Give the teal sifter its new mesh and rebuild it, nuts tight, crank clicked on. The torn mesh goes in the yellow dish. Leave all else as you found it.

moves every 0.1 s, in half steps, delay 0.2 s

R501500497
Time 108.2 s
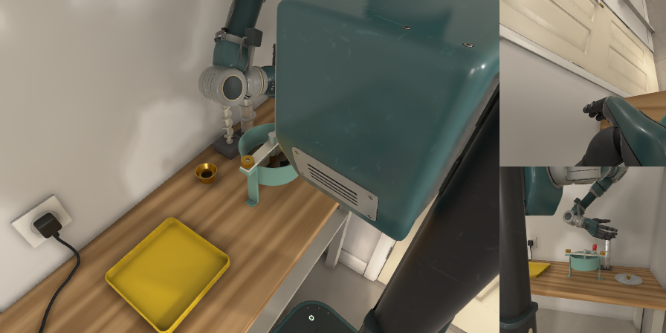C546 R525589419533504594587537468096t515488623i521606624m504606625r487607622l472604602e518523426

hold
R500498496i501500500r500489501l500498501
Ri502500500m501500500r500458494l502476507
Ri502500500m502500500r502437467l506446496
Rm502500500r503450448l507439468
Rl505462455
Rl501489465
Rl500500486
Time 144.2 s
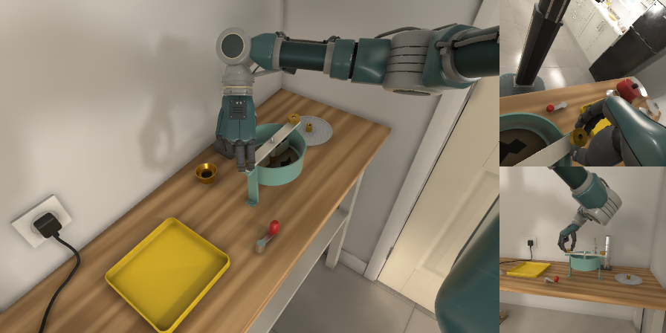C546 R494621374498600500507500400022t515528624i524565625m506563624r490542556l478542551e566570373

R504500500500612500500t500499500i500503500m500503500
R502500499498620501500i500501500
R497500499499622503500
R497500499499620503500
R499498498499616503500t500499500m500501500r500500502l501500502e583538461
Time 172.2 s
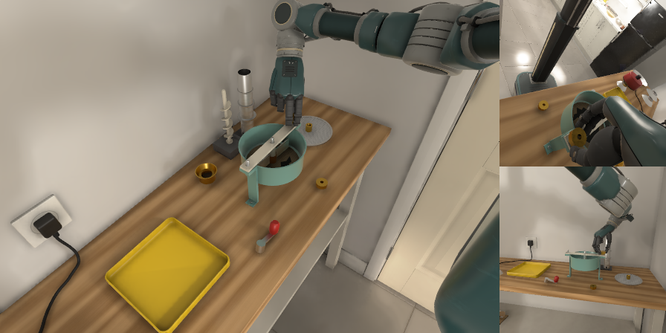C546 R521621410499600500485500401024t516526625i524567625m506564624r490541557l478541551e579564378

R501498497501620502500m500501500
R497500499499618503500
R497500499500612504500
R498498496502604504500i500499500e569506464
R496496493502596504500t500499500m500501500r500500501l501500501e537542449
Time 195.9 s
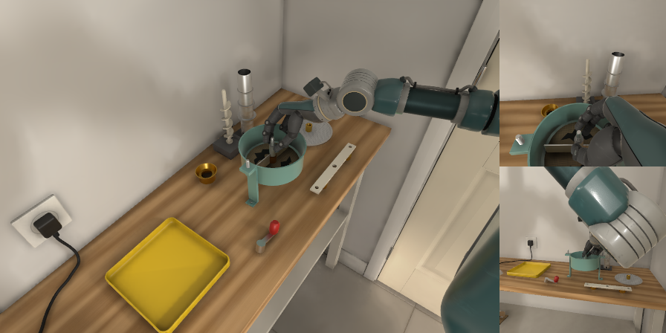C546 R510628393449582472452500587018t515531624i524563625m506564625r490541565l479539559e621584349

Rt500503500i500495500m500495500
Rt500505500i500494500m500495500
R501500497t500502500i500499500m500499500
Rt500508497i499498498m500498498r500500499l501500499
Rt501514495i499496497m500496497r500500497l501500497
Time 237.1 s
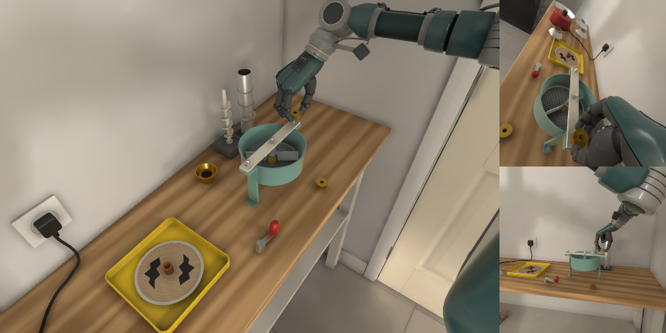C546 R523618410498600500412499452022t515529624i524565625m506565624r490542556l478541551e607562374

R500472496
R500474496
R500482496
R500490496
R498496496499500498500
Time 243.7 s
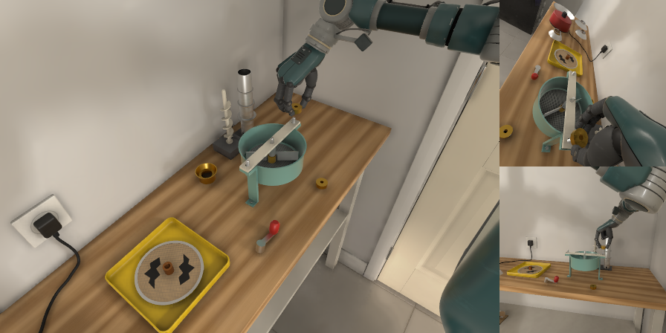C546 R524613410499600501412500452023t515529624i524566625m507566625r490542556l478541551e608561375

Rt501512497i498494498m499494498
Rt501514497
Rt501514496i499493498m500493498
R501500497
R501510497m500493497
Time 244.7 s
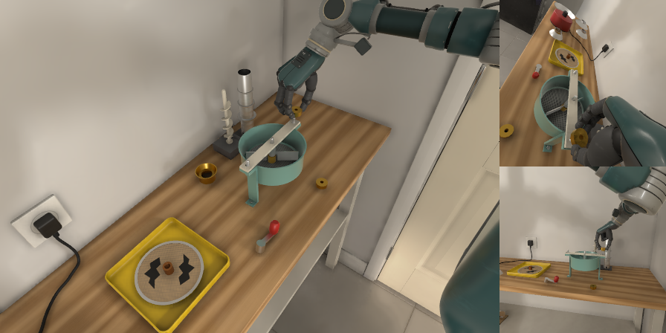C546 R524616410499600500412500452022t515529624i524566625m506566625r490542556l478541551e607562374

R496506500
R496506497
R498506496
R502506495
hold
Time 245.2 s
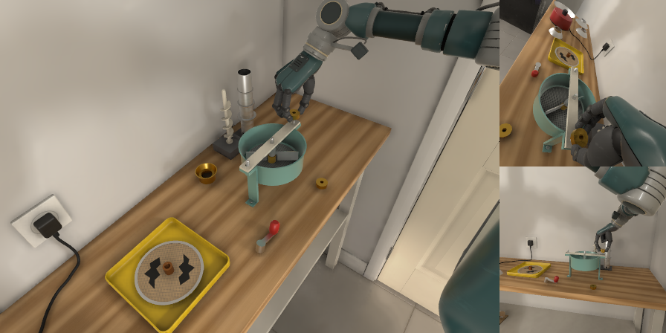C546 R522618410499600500412499452022t515529624i524566625m506566625r490542556l478541551e606562375

R501498497
hold
hold
R500506496t502511497i498494498m500494498
R500512496t501509498i499495499m500495499
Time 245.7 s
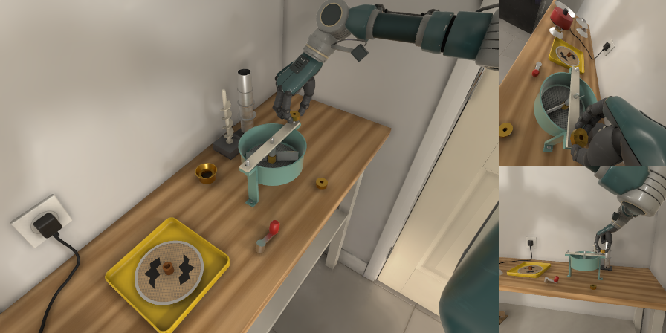C546 R523619410499600500412499452022t515529624i524566625m506566625r490542556l478541551e606563375

hold
Rt501511497i499494498
R501502497t501513497m500494498
Rt501514496i499493498m500493497
R501502497500506500500
R501502497500542500500
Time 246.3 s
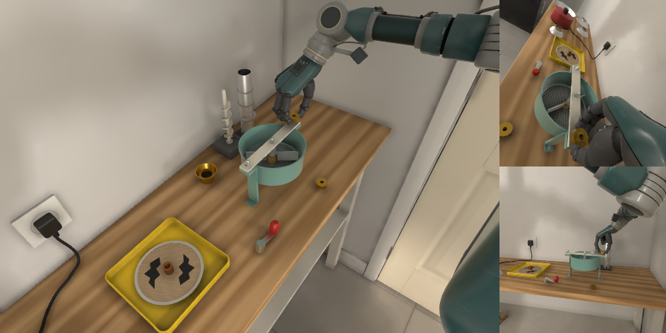C546 R523621410499600500412499452022t515529624i523566625m506566625r490542556l478541551e606563374

R504502498500580500500
R504502498501592502500
R504502498501588502500
R501502497499584503500e532520470
R500502496499584503500e512568449
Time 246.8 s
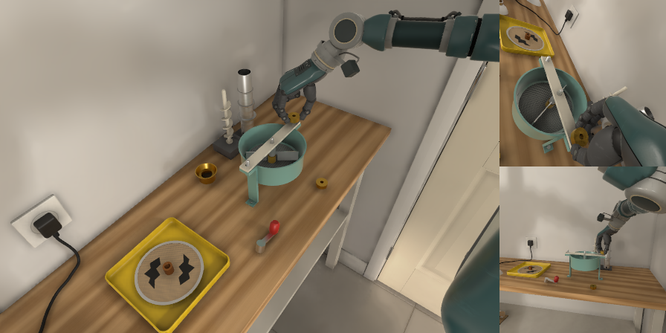C546 R523621410500600500400500505022t516530624i524566625m507567625r490542556l478541551e616561371

R500500496501588502500e491592439
R501502497502596499500
R503502496502604499500
R503500496502610499500
R504500498500614500500t501512497
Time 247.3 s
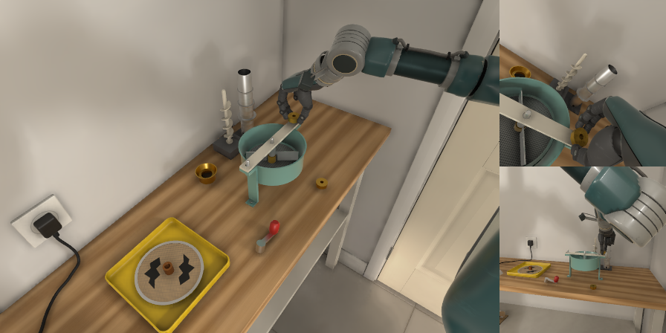C546 R523621410499600500438500578022t515530624i524566625m507567625r490542556l478541551e617577360

R504500498500614500500t500506499i499496499m500496499
R505500497502612499500t499500500i499500500m500501500
R504500495503552496500t499500500i500501500
R503500496501458497500t499499500i500502500m500503500
R504500498499400498500e606460522
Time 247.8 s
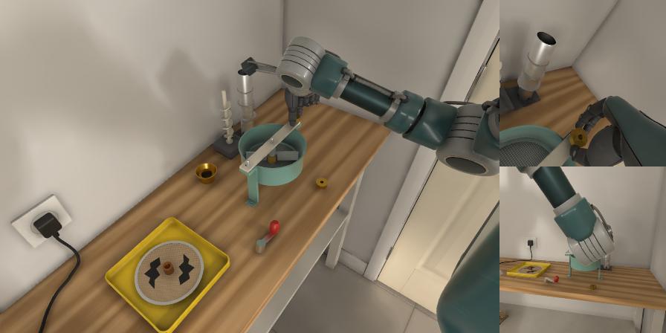C546 R524621410498600500533501595025t516528624i524568626m507567625r490542556l478541551e591594351

R504498498500382500500i500501500m500501500
R496498497500382500500
R491496496501386502500
R493496495501394502500
R496494497501406502500
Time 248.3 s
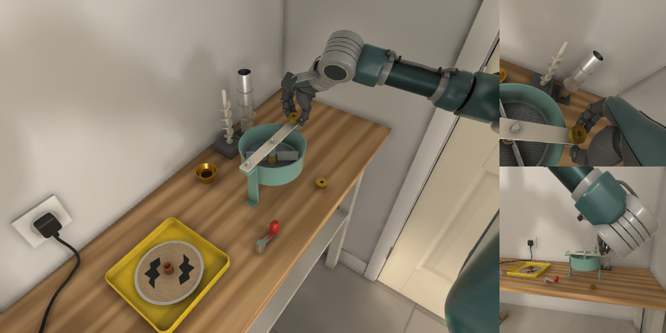C546 R525622411501600500445501583028t516527624i524571626m507569625r490542556l478541551e612583356

R499494498499412503500
R500496500499414503500
R497496499501414502500m500499500
R496496497500412500500
R495496496498400501500
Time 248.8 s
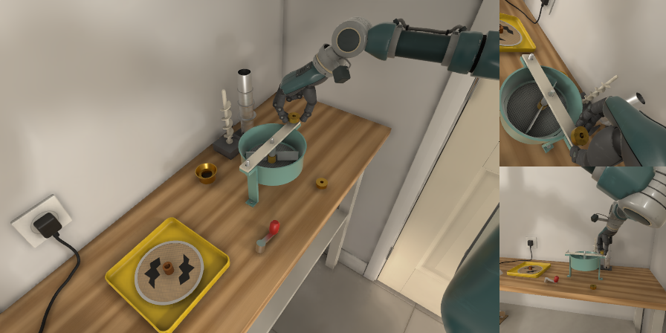C546 R523622411501600500401501511028t516527624i524570626m507569625r490542556l478541551e617568366

R497496495500388500500t500499500r500499502l500499501
R496496493500382500500e392484540
R499494494499382498500t499501500i500497500m500498500r500498510l501498508e385474539
R500494496501382497500t499500500i500495500m500496500
R501494493501386497500i500495500m500496500
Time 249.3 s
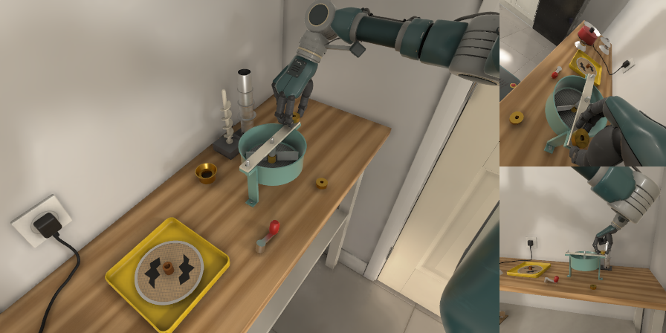C546 R523621410499600500438499422029t516525624i524569626m507568625r490541558l478540552e597567375

R502494495501424497500i500496500m500496500l500500502
Rt500507498i500498499m499499499r500500499
Rt500514497i499496498m499498498r500500497l500500498
hold
R498498496500504500500t501514497i499496499m500496499r500500497l501500497
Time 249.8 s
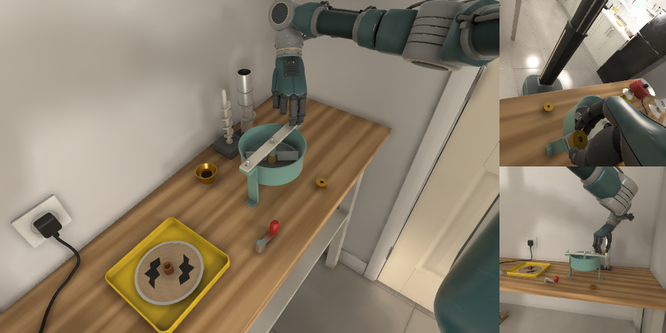C546 R523620409499600500499500400024t516525624i524563625m506564625r490540566l479539559e577562379

R497500495500544500500t501514497i499495499m500495499r500500497l501501497
R497500495500592500500t501515496m500494498r500500497
R499500498501616502500i499494498r500500497l500500498e603522480
R500502500501620502500r500500497l500500498
R500502500501620502500l500500498
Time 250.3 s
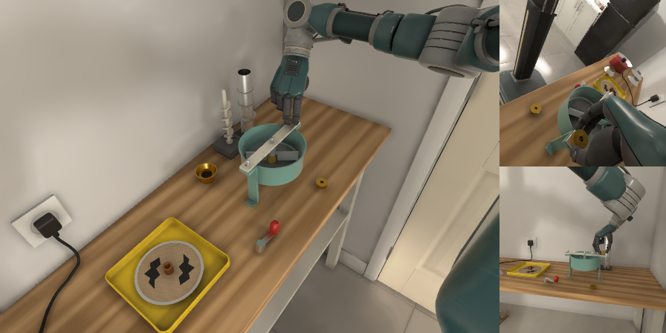C546 R523621410500600500456500410022t515527624i523563625m506564624r490540561l479540555e585564378

R501502502501620502500
R501500502502612504500r500501498l500501498
R502500499502600504500e569498468
R499500498502596504500e540534456
R499500498501596502500t501513497m500493498r499501499l500501499e515564443
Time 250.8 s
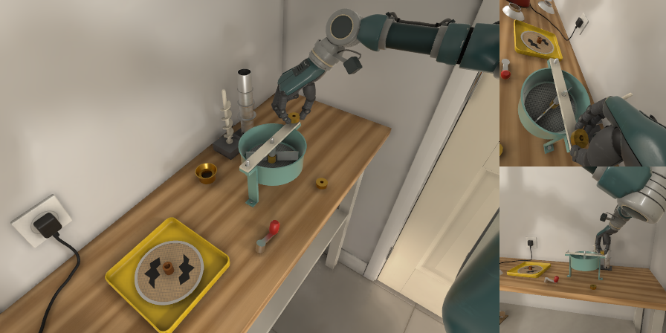C546 R523621410500600500400500496022t515528624i523564625m506565624r490540558l479541552e613566370

R502500499501596502500e496568445
R502500499501602502500
R504500498502608499500r500502499
R504500498502614499500
R504500498502618499500t501511497i499494499m500494498
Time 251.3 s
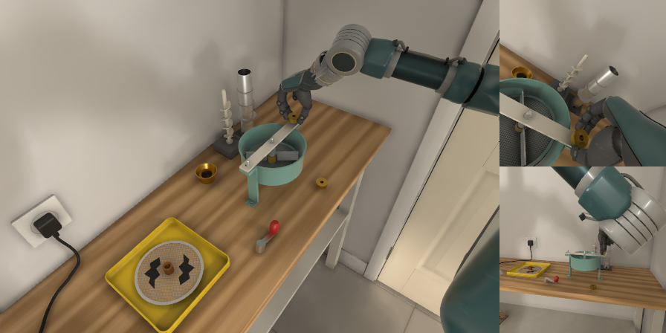C546 R523621410499600499437500578022t515528624i524564625m506565625r490541556l478542551e615580357

R505498497502620499500t500505499i500497499m500497499r500499500
R504498495502612499500t499500500i500500499m500501500
R503500496501538497500t499499500i500501500
R501500497501444497500t499499500i499502500m500502500e560480516
R504500498501394497500t500498500m500502500
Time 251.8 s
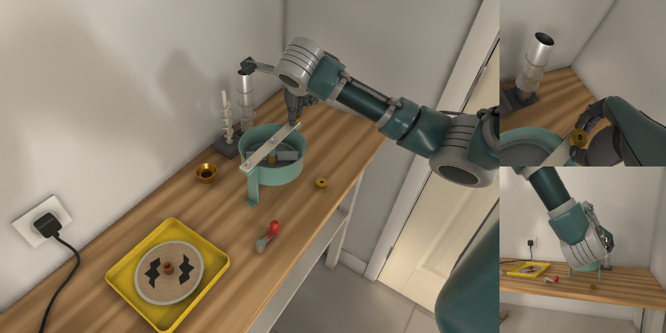C546 R523621410498600500533501594024t516527624i524566625m506566625r490542556l478542551e588596347

R503498496499380498500
R495498496500380500500i500501500m500501500
R491498496501384502500
R493498495499392503500
R496494497499402503500i500498500
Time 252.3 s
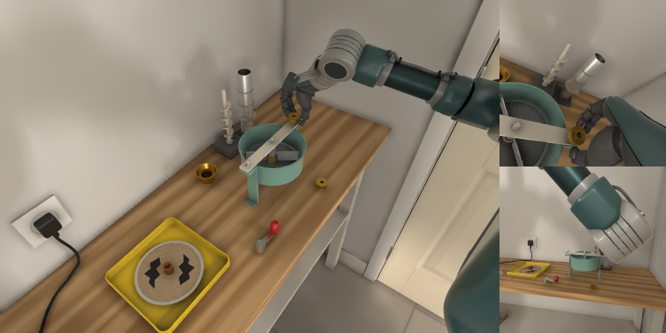C546 R524622411501600500441500581029t516525624i523569625m506568625r490542556l478542551e611585354

R497494499499406503500i500499500e509432552
R499496498501408502500e488442551
R500496500501410502500t499499500r500499504l500500502
R497496499498402501500l500500503
R495496496498390501500r500499504
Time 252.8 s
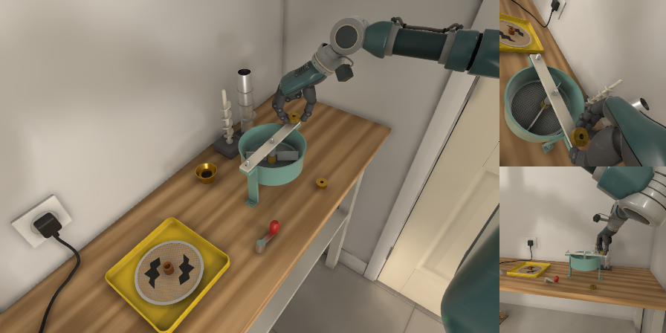C546 R523622411501600501400501502028t516525624i524568625m506568625r490542556l478542551e616568367

R497496495500384500500
R499496494500382500500l500499501
R499494494499380498500t500505500i500496500m500496500r500500506l501497506
R499494494501380497500
R500494496501408497500t500505500i500496500m500496500
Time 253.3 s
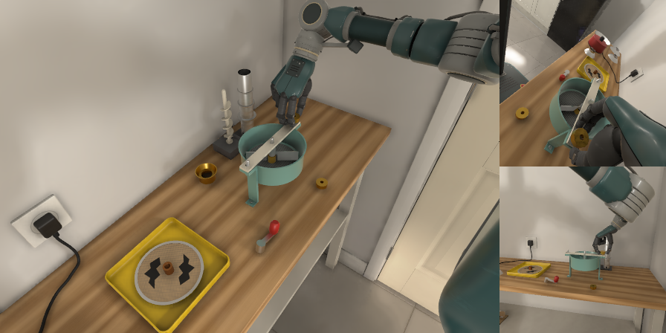C546 R522621410499600500449499414029t515524624i524568625m506568625r490540561l478541554e593567376

R500494496501456497500t499504499i500499500m499500500
Rt499510497i499497499m500498499r500500498l500501499
Rt499516495i499495498m500495498r500500497l501500497
R500498496t500517495i499494498m500494498l501500497
R498498496500526500500t500517495i499494498m500493497r500500497l501501497
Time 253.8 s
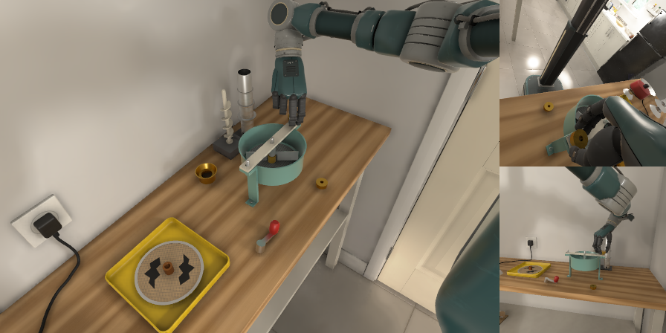C546 R522621410499600500500500400023t516527625i523564625m506565625r490540565l479539559e576562379

R498500496501574502500m500493498r500500497l501500497e558512495
R498500496503608501500r500500497l500500498
R499500498501618502500r500500497l500500498
R498500501501620502500
R498502501501620502500r500501497l500501498
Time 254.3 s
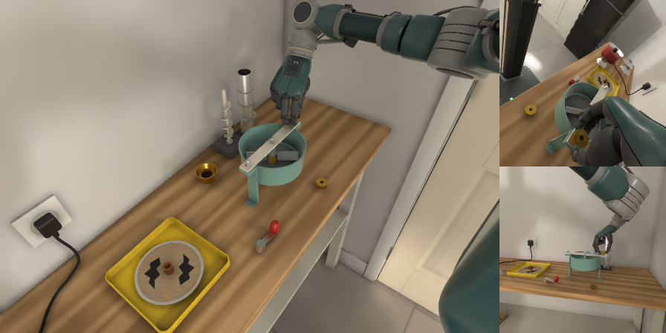C546 R523621410500600500445500417022t516528624i523564625m507565625r490540560l479539554e588565377

R501500502502614504500
R501500502502604504500
R498500501502596504500t500515496r499501499l500501499e549520461
R497500499501592502500e518562443
R500500500501594502500e499572442
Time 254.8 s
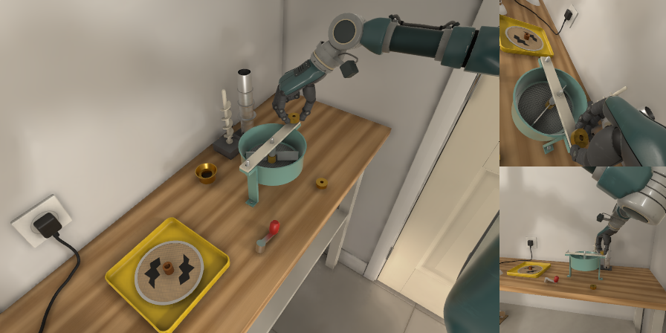C546 R523621410500600500400500507022t516528624i523564625m507565625r490541557l479540552e614567369

R502500499500600500500i500494499m499493497r500501499l500501499
R502500499500606500500
R502500499502612499500
R504500498501618497500
R504498498501620497500t500509498i499497499m500496499
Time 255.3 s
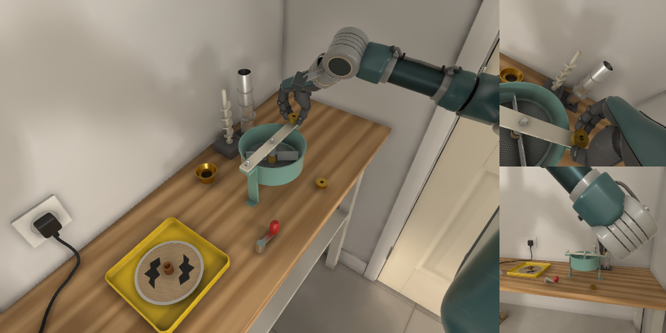C546 R523621410498600499447500585021t515528624i524564625m506565625r490542556l478542551e613584355

R504498498501620497500t500501500i500499500m500499500
R503498496501576497500t500499500i500501500m500501500
R503500496501482497500t500499500i500502500m500502500
R503500496501408497500t500498500i500503500m500502500
R503500496499382498500i500503500m500502500e619452533
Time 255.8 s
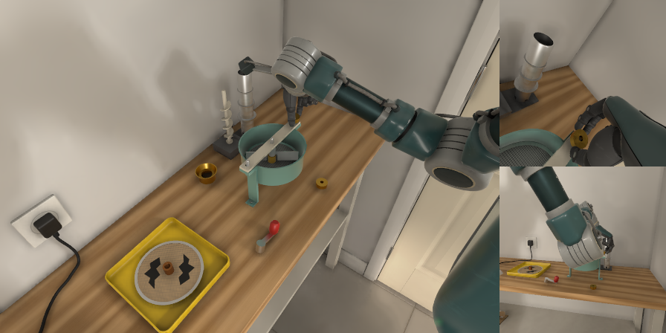C546 R523622410499600500529500596024t515526625i524564625m506566625r490542556l478542551e586597346

R498500496499380498500
R494500497499384498500
R494500497500388500500
R496498497499396503500r500499502l500499501
R499496498499402503500i500501500m500501500r500499504l500499503e518432552
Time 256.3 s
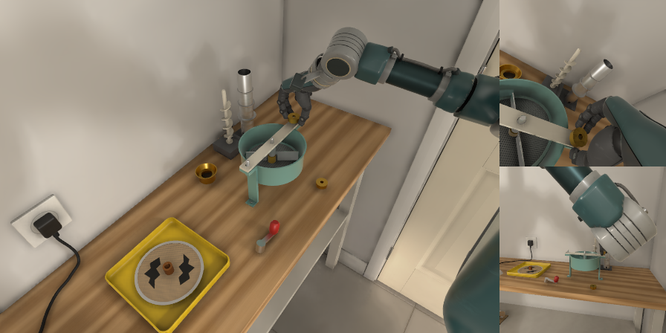C546 R523622411501600500431501572029t515524625i524568625m506568625r490542556l478542551e612584355

R501496497501406502500l501498506e496434554
R502496499500408500500i499501500r500499506l500499504
R499498498500406500500r500499505
R495498496498394501500r500499504l500500502
R497498495497386499500r500500502
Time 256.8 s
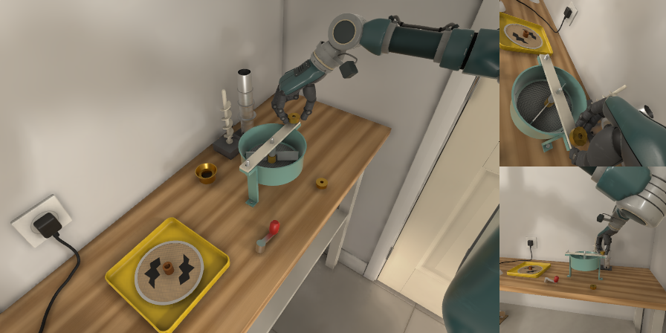C546 R523621411501600501401501490030t515524625i524569625m506569625r490541562l478540556e614568368

R498496492499382498500
R498496492499380498500t500505500i500497500m500496500r500500501l501499502
R501494493501380497500t500506500i500496500m500495500r500500501l501499502
R502494495501396497500t500506500i500496500m500495500
R502494495499440498500t500501499i500495500m500496500
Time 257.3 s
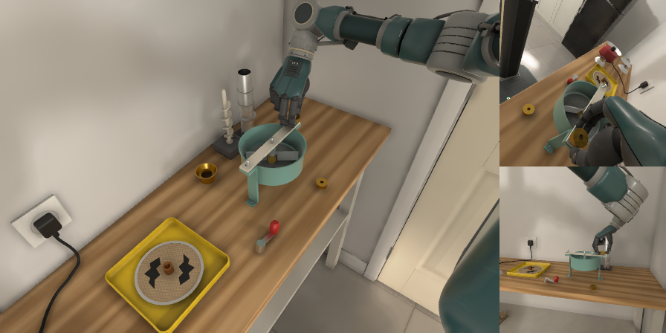C546 R522622410499600500463500407026t515526625i523568625m506567625r490540565l478539558e588566376

R500496496499480498500t499507498i500498499m500498499
Rt499514496i499496499m500496498r500500497l500500498
Rt500519495i499495498m500494497
R500496496502514499500r500500497l501500497
R498498496502560499500t500517495i499493498m500493497r500500497e546510497
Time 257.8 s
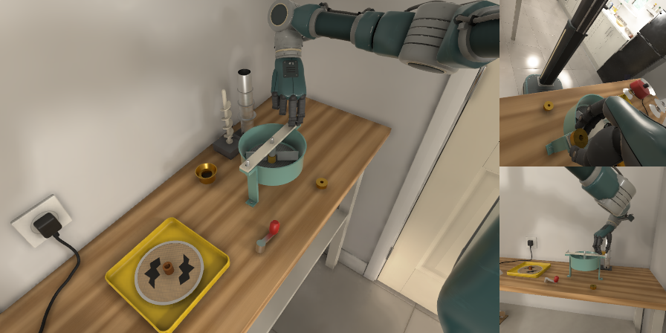C546 R522621410499600500500500400023t516527625i523565625m506565625r490540564l479539558e576562379

R498498496501600502500r500500497l501501498
R499498498499616503500r500500497l500500498
R499500498499618503500m500492497r500500497l500500498
R500500500501618502500
R500500500501616502500r500501497l500501498e602498467
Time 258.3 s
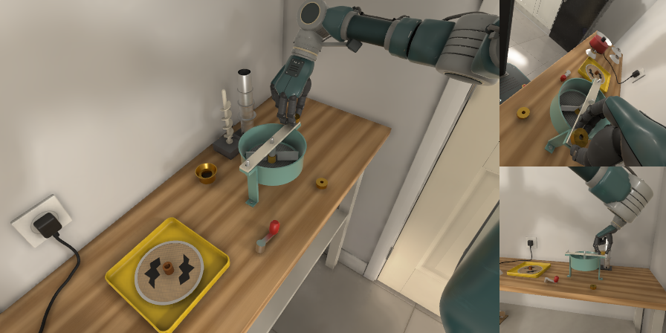C546 R522621410500600500432500427022t516529624i524565625m506565625r490540560l479539555e592567376

R500500500502608504500
R497498499500598504500e557516462
R496498497500594504500r500501499l500501499e522560443
R497498499501596502500e501574436
R499498498500602500500
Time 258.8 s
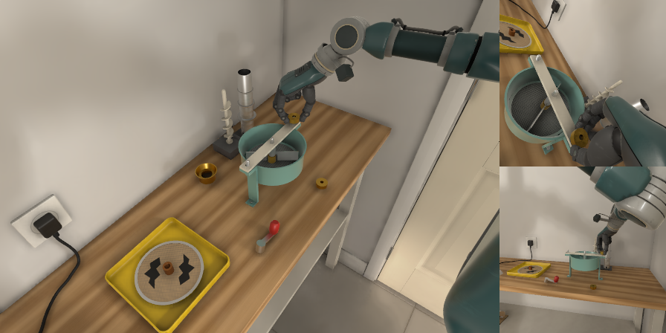C546 R523622410500600500402500519022t516528624i524565625m507565625r490541557l479540552e616569366

R499498498500608500500i499495498r499501499l500501499
R499498498501612502500
R499498498502616499500
R501496497502618499500t501511497i500496499m499495498
R501496497500620500500t500503500i500499500m500499500
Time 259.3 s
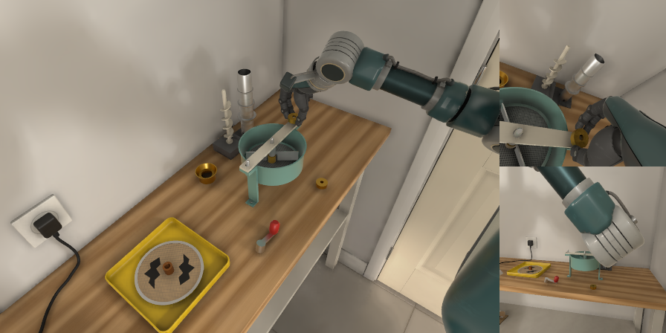C546 R523622410498600500463500593022t515528624i524565625m507565625r490542556l478542551e609588351

R501496497499592498500t500499500i500501500m500501500
R501498497500502496500t500499500i500502500m500502500
R501500497500420496500t501499499i500503500m500502499
R503500496499386498500t500498500m500502500e618460531
R501500497499380498500i500501500
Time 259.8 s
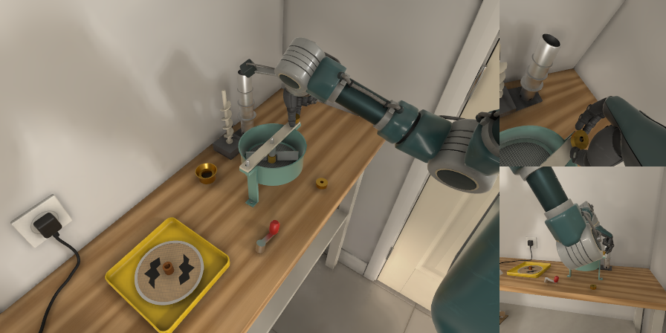C546 R523622411499600500515500599026t515525625i524566625m506567625r490542556l478542551e588597345

R496502497499380498500
R495502496499382498500i500501500m500501500r500499504l500500503
R495500496498392501500l501498505
R498498496498402501500r501497504l500499503
R499498498498404501500t500501500r500499505l501498504e497438556
